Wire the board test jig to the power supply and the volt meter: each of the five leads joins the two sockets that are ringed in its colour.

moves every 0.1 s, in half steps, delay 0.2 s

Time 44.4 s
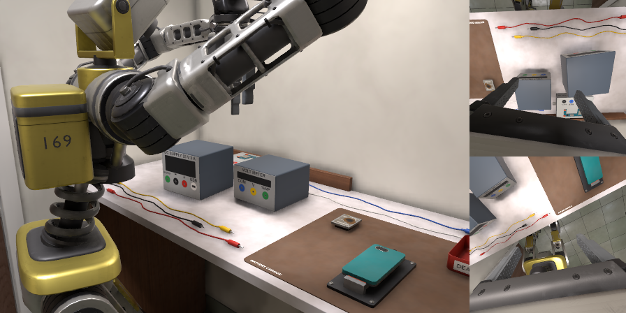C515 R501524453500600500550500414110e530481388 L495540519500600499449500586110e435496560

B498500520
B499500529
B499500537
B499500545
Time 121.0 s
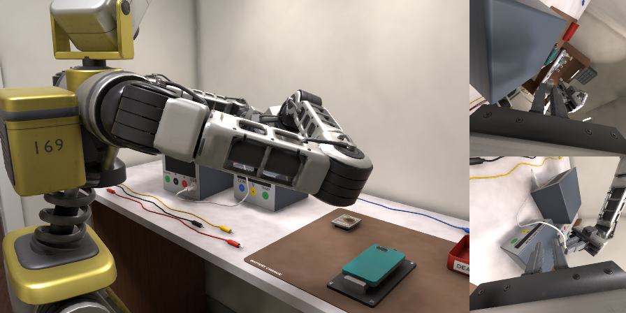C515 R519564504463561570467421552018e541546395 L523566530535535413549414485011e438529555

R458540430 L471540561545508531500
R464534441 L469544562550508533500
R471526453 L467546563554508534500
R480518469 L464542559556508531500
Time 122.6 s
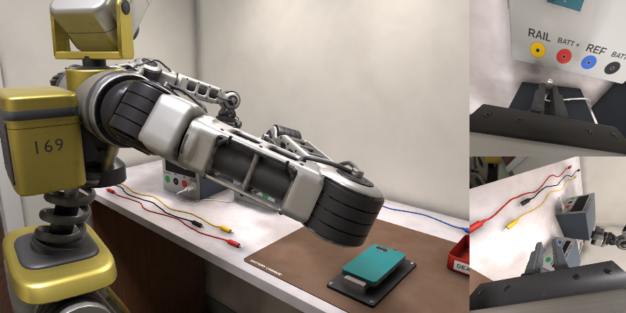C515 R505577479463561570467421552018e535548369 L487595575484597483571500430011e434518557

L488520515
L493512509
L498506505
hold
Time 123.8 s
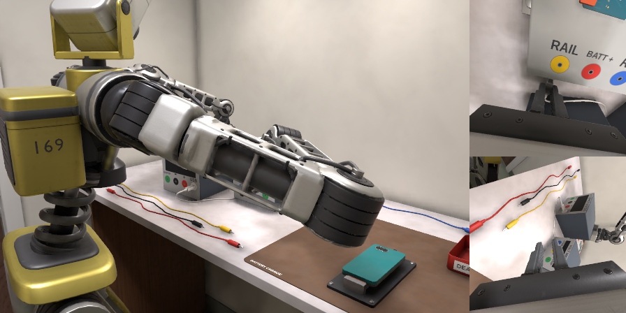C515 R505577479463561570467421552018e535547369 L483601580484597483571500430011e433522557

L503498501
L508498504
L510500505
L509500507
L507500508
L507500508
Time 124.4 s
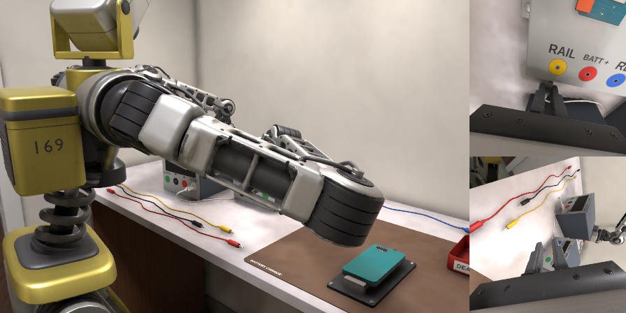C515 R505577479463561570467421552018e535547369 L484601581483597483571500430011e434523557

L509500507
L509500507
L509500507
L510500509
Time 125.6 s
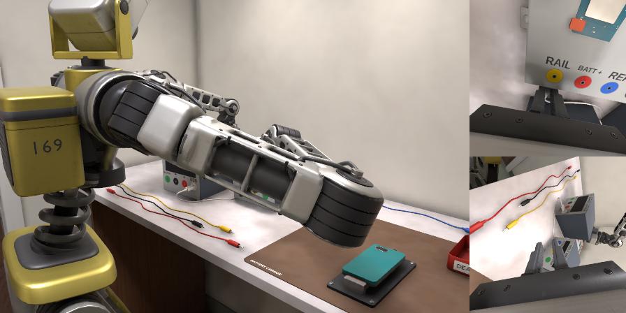C515 R505577478463561570467421552018e535547369 L486601583481596481571500430011e441526553

hold
hold
hold
L506502504503498497500
L508502506
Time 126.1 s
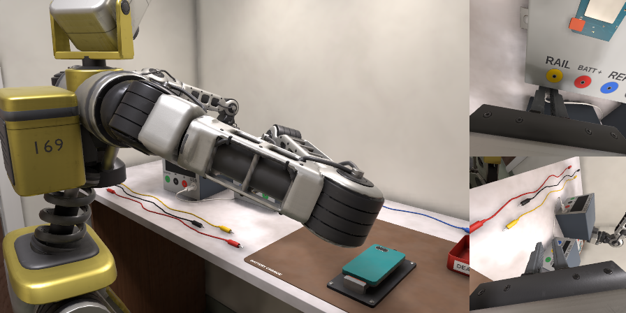C515 R505577479463561570467421552018e535547369 L486601583482597482571500430011e439525555

L510502509503498497500
L514502514
L517502517
L520502521
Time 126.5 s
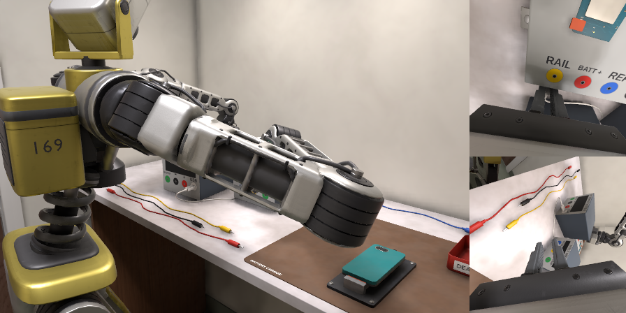C515 R505577478463561570467421552018e535547369 L486601583483597482572500430011e439525554

L526502525
L524502526
L526502525
L524502526
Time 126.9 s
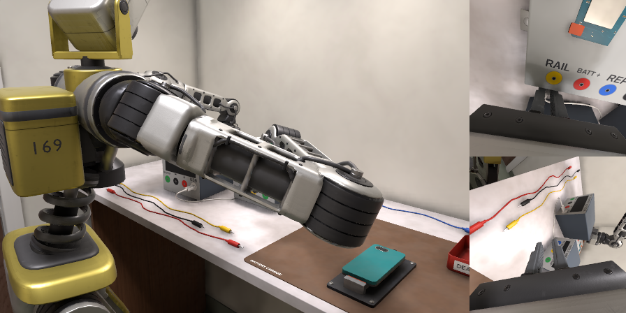C515 R504577478463561570467421552018e535547369 L486601583481596481572500430011e443528552

L520502521
L514502514
L510502509
L506502504
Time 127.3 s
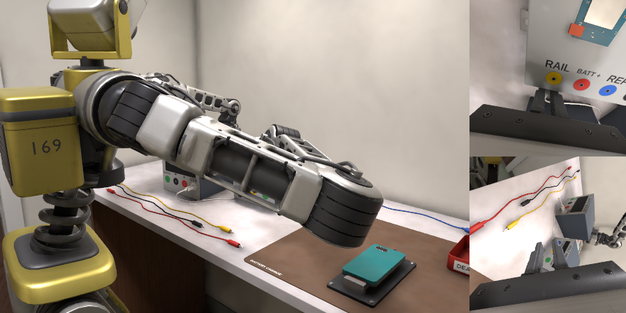C515 R504577478463561570467421552018e535547369 L486601583481596481572500430011e443528552

L506502504
hold
hold
L503500501
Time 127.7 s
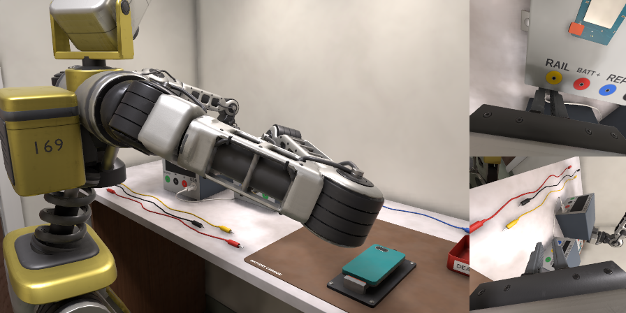C515 R505577479463561570467421552018e535548369 L487601583483597483572500431011e439525555

L502500499
hold
hold
L499500498500498500510
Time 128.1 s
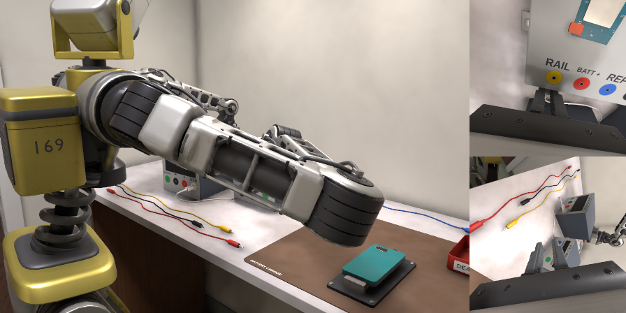C515 R505577479463561570467421552018e535547369 L487601583484597484572500430011e438525555

L499500498500498500509
L500500500
hold
R500502500499498498503 L500498500
R496508499500492487500 L500484500
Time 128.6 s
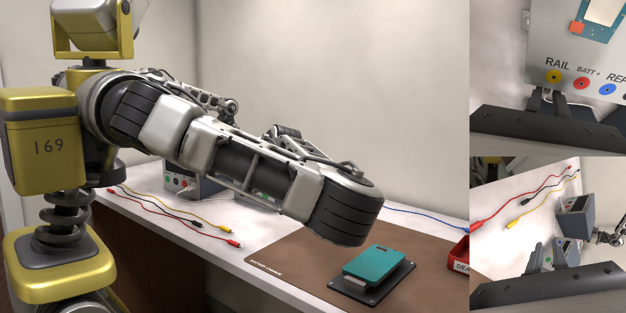C515 R505577479463561570467421552018e535547369 L487601583484597484572500431020e438525555

R492514501497486473500 L500466500
R487520500492476460500 L507452495502500499500
R487522500490468453500 L518448491503500497500
R491524499486464450500 L549450489504500494500
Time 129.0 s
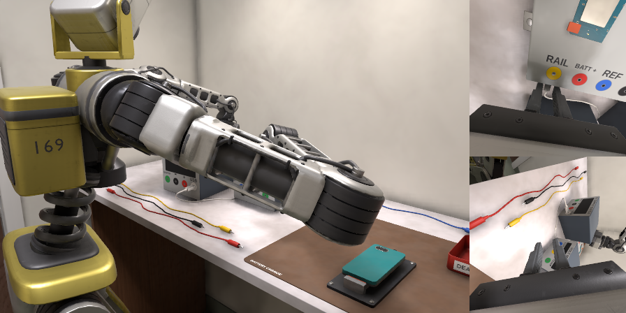C515 R504579479466566567456426550021e536548371 L487597583484597484572500431020e437523555

R492524496482462449500 L581456482508500493500
R492522496478460450500 L590458460508500493500
R494520494474460452500 L584458438506500494500
R494518494469458456500 L576458427504500494500
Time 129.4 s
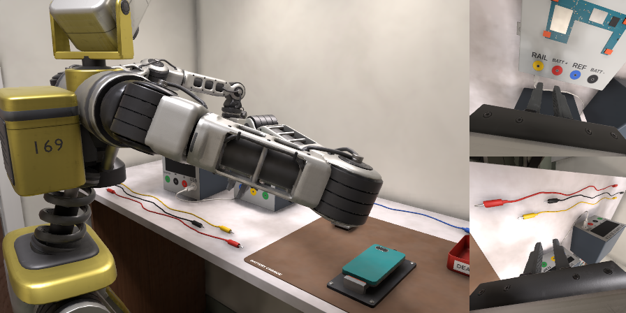C515 R502584478478583552421454540021e540546383 L497587581488598488573500431020e442518553

R495516493466458459500e505466594 L571460420503500497500
R495516493464456464500e499462594 L566460415
R495516493463456466500 L560460411498500501500
R494514494460456470500 L552462407497500503500
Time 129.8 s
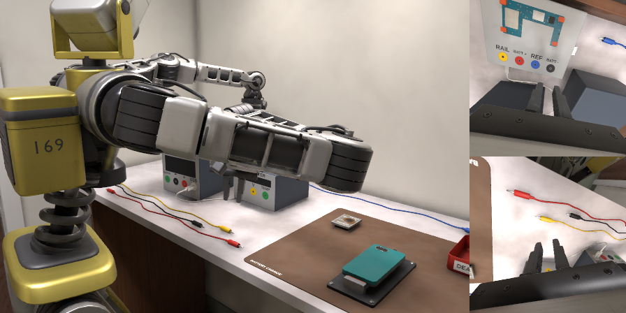C515 R500588477496596527402491517021e542540402 L514577565492599491573500431020e452513546

R494512494458454472500 L543466406495500504500
R494514494457452479500 L526472410494500506500e527480463
R492514494456454484500e467464580 L511478418494500506500
R490514495457456487500e463448577 L503484431494502506500
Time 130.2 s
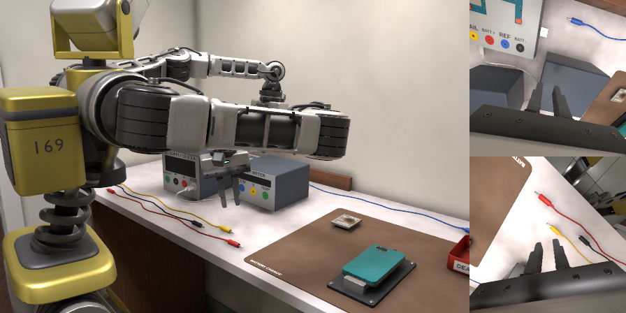C515 R499591476515599499403514481021e539534422 L526569545490599489573500431020e461510537

R490514497461458491500e459458570 L500488447493502505500
R492512496464462496500e461478556 L500494470
R493512498470470498500e467480545
R493512498479478501500e473488533
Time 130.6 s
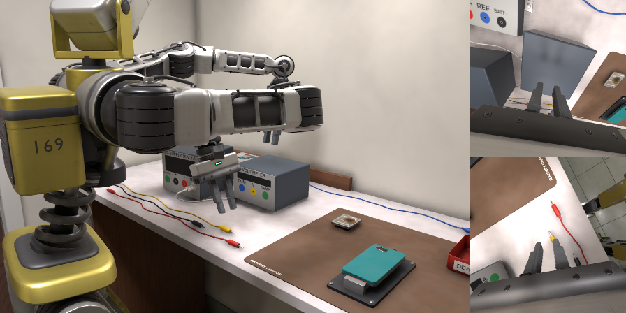C515 R497594475529592475417512445021e531526439 L527565530485598485572500431020e464506532

R494512500485484501500
hold
hold
R498500501
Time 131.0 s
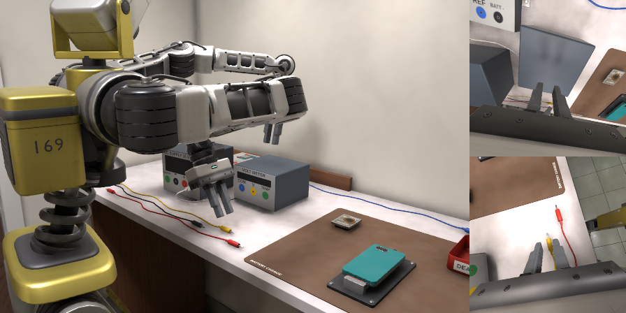C515 R496597474536587465429501429021e525523446 L528565528485598485572500431020e464506532

hold
hold
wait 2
R500516500
R499530503
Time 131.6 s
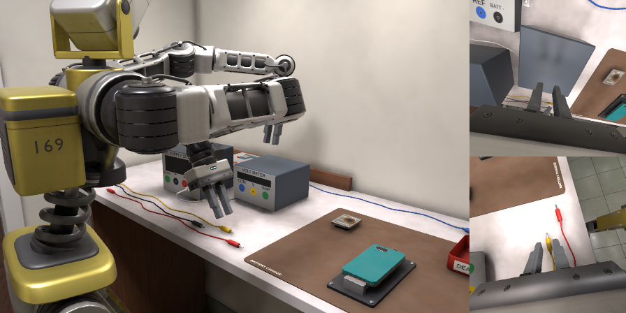C515 R495597474536587465430500429021e524524447 L528565528485598485572500431020e464506532

R499534503
R500532500
R500526500
R500520500
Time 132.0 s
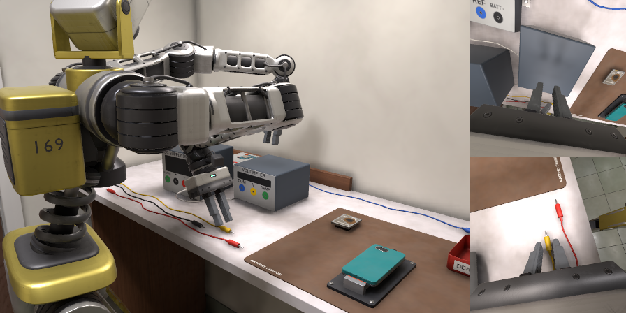C515 R495603475536586465429500429021e523527448 L527565529485598485572500431020e464506532

R500510500
hold
R500504500501498502479
hold
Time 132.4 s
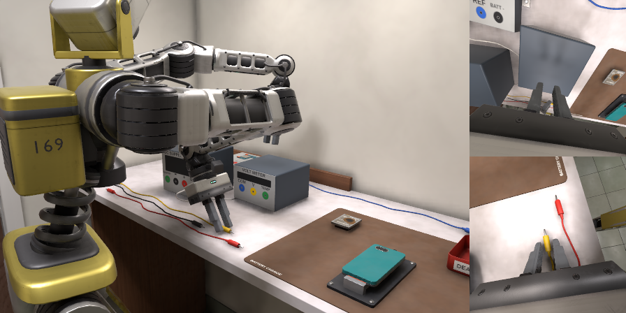C515 R495606475536586465429500429021e523529448 L527565528485598485572500431020e464506532

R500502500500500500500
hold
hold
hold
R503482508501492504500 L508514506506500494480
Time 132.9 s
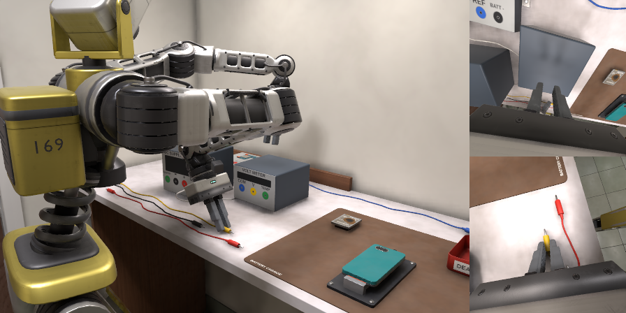C515 R495606475536586465430500429010e523529448 L527565528485598485572500431020e464506532

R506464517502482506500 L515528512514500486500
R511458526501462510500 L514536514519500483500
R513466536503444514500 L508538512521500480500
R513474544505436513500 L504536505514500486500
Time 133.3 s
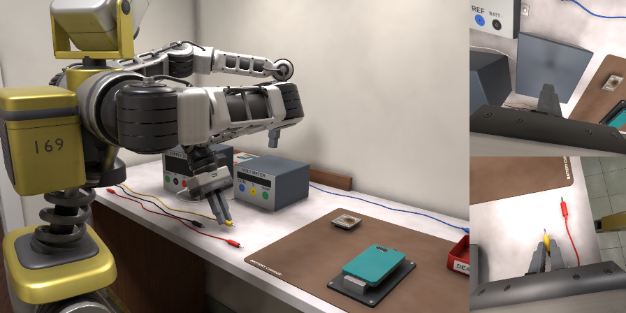C515 R496601477536588469438499422011e524526447 L530569530491599492572500431000e463506533

R514480546506432511500 L503532501
R514486546507430508500 L503530501
R513490544508430504500 L501528502499500498500
R516490545508430497500 L500524500
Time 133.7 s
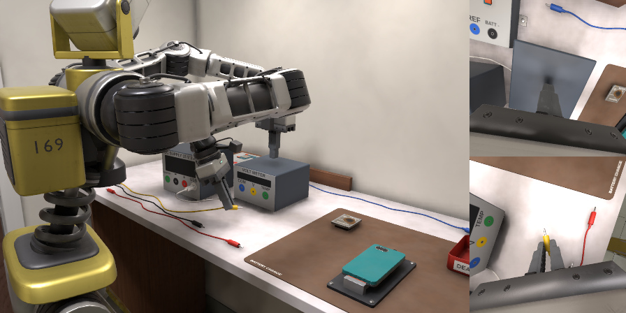C515 R499596487538592491483498402010e526520445 L530577531499600500572501431000e460506536

R514492546507430495500 L497520499
R514494546506432492500 L497522497
R516498545505436490500 L494532494
R517502543504446488500 L494534494
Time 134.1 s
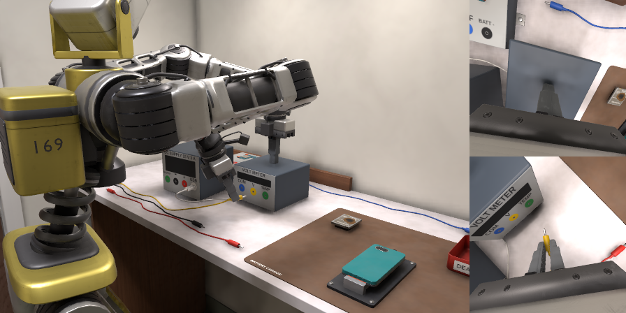C515 R502594496537591517535503406010e529516441 L531580531501600500572500431000e461508537

R518506538504458488500
R516512533504472492500
R515516524501484496500
R511512513
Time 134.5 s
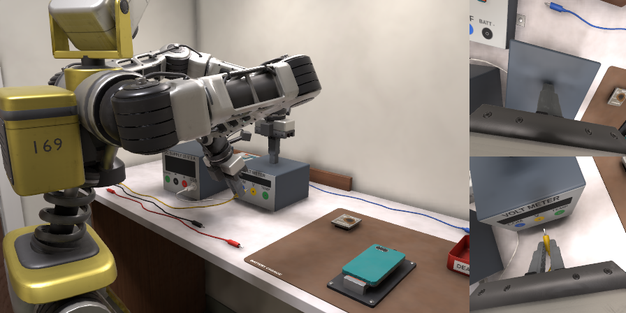C515 R505594505536587534567501426010e530514440 L531580531501600501572500431000e460508537

R504504505500498500500
hold
hold
hold
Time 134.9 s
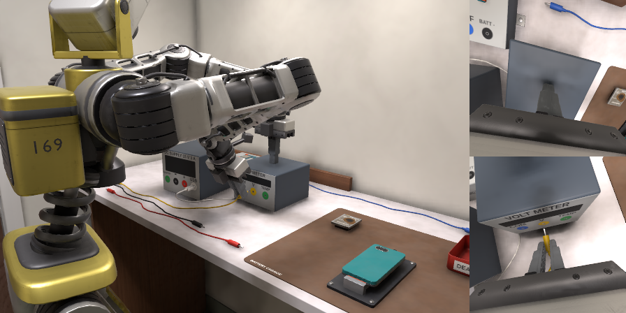C515 R507596507535587536571500430010e530515440 L531580531501600501572500431000e460508537

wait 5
R503502501
R503504503
hold
hold
hold
R503502503492500507500
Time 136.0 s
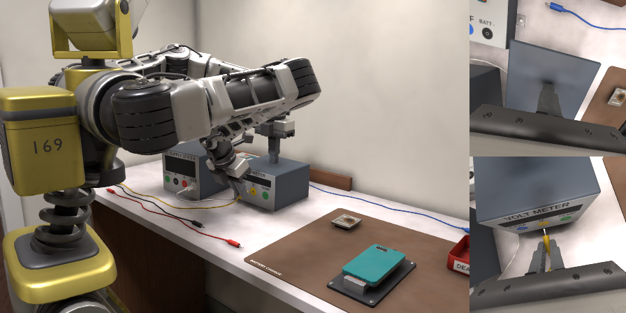C515 R507596508535587536571500429010e530515440 L531580531501600501572500431000e460508537

R506502504484500516500
R508502506483500519500
R506504506484500516500
R506504506491500510500
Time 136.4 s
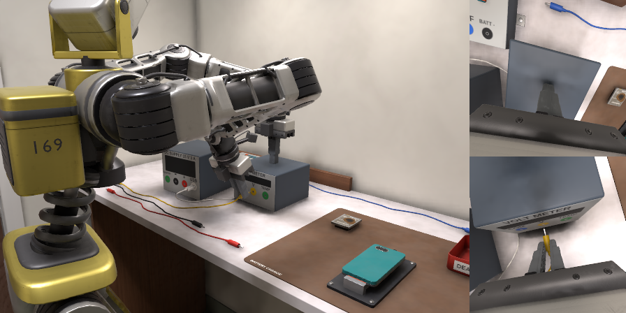C515 R508596508529591529571500429010e530515439 L531580531501600501572500431000e460508537

R506502506
R509502507498500501500
R510502509
R508502510
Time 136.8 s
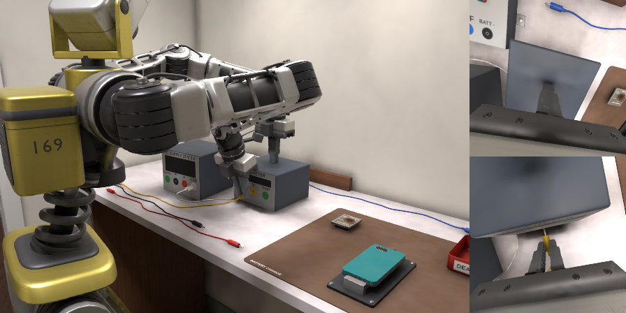C515 R509597509523594524571500429010e530516439 L531580531501600501572500431000e460508537

R510500509
R515502514
R518502515
R518502515
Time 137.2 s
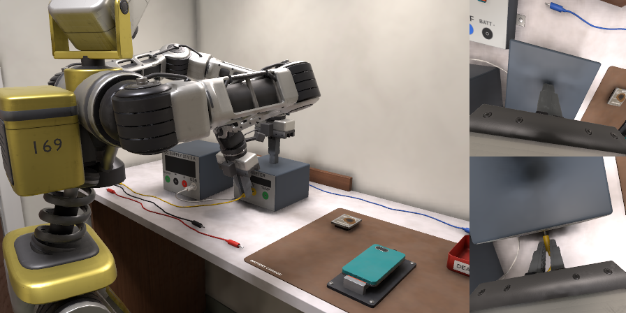C515 R510597510523595523571500429010e530517440 L531580531501600501572500431000e460508537

R521502518
R525502523
R525502523
R525502523
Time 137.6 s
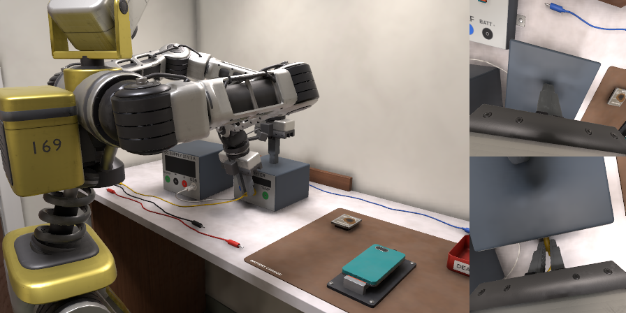C515 R511597512522595522571500430010e529517440 L531580531502600501572500431000e460508537

hold
R519504519
R515504512
R509502507
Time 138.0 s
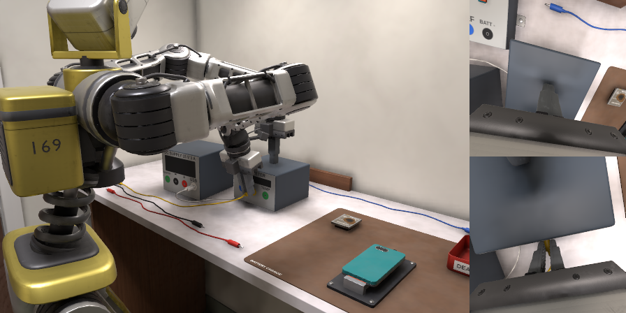C515 R511597512521596520571499429010e529518441 L531580531502600502572500431000e460508537

R506502504
R505502502
hold
hold
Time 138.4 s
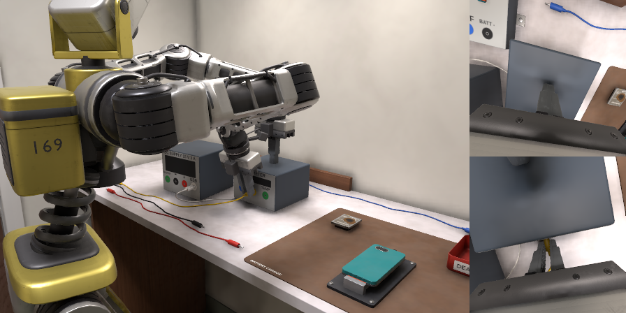C515 R511597512522595522571500429010e529517441 L531580531501600501572500431000e460508537

R505502502502500499510
hold
hold
hold
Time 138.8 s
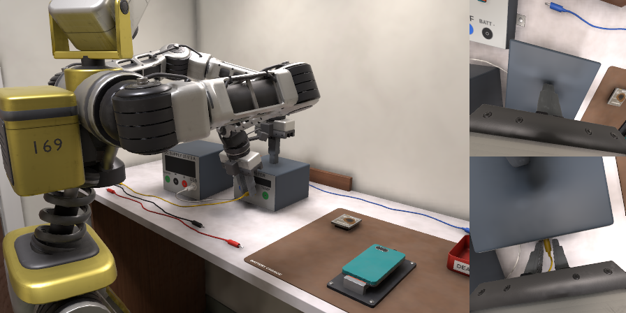C515 R512597512523595523571500429020e530517440 L531580531501600501572500431000e460508537

R500492500 L494524494497500503521
R497476499498500501500 L494504494
R499460490 L481482511501498504500
R500452477498500501500 L471460525501494502500
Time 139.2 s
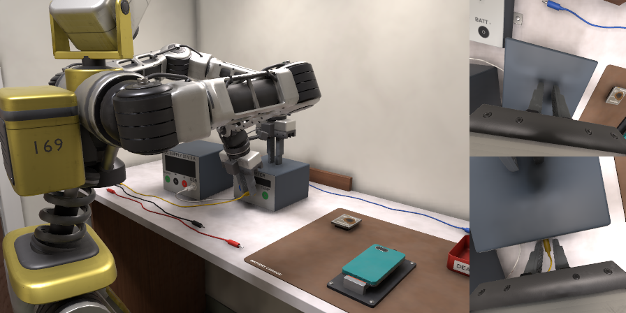C515 R512595512523595523571500429020e530517440 L531580530501600500572499430020e461508537

R513454453 L453450542503486503500
R530462430 L428456561504476505500
R537468419 L408468569506468506500
R538476421e528472418 L392478561508462506500
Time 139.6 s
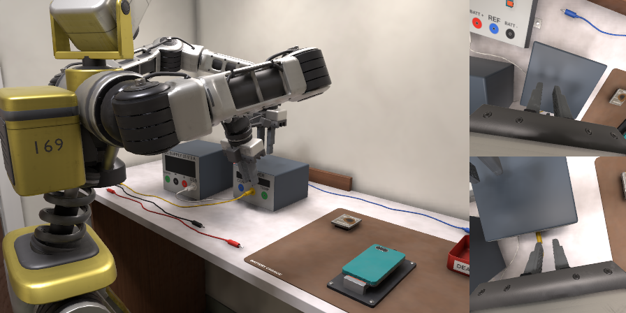C515 R514585504522595523571500429020e533510434 L522572537498600502577503436021e455503541

R536484432 L383488552508458506500
R529486445 L378492545508456506500e396490541
R521492463 L379496541510454505500e391508539
R509498484 L377498537512452504500e389522533
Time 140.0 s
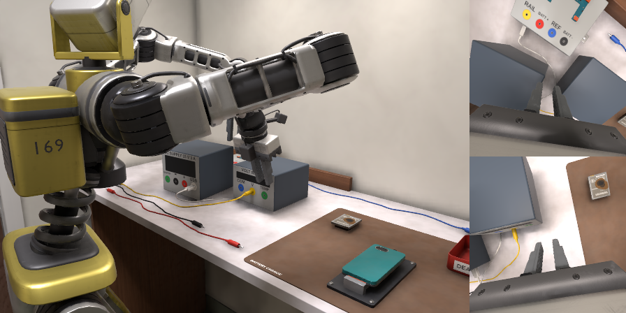C515 R522580488522595523571500429020e539505416 L498567550494600506592508462021e435496550

L375500536512452504500e386534525
L374500534514450504500e386534515
L373502532516450503500e385538505
L372508528517452505500e387554498
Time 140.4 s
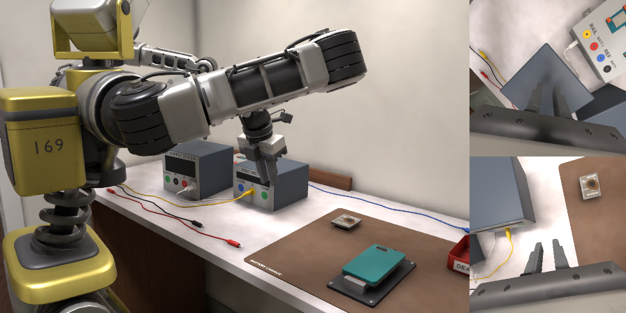C515 R523579485522595522571500429020e540504411 L471567558488599512599512498021e410500558

L371514526519452506500
L373520524524452507500
L376530516527456510500
L378544509529460511500
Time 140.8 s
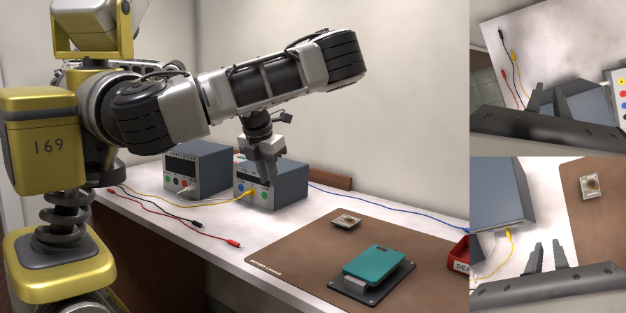C515 R523579485522595522571500429020e540504411 L443569564481596519593512535021e385511557

L386558502532464512500
L400568493534468513500e448532467
L418572491533474514500e470504481
L437568490528482513500e495492498
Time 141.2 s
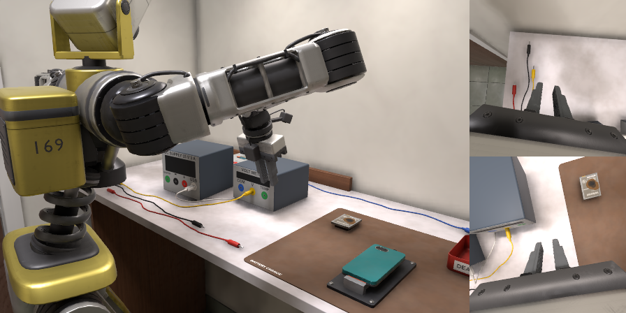C515 R523579485522595522571500429020e540504411 L418580565467589532578506563021e366526549

L459558493518490509500
L480548497506496504500
L491534499
L497516499500500500500
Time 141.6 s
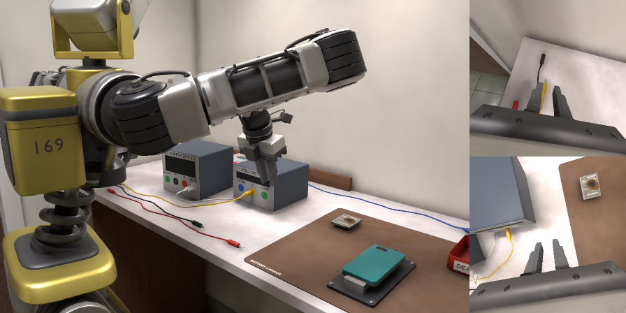C515 R523579485522595522571500429020e540504411 L406594563456579543569500572021e362526547

hold
hold
hold
hold
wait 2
